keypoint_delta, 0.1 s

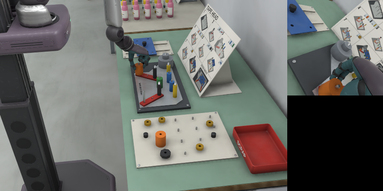R -49 786 1365, 1 100 0, 85 -1 53, 30, tips 14 23 124, 24 68 125, 6 68 125, -10 43 56, -22 42 51. Base. Camera 845, -2 57 82, 100 3 0

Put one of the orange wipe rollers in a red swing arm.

R499502499514500509488500493t501511498i499496499m500494498r500500500l500500500 B500500500
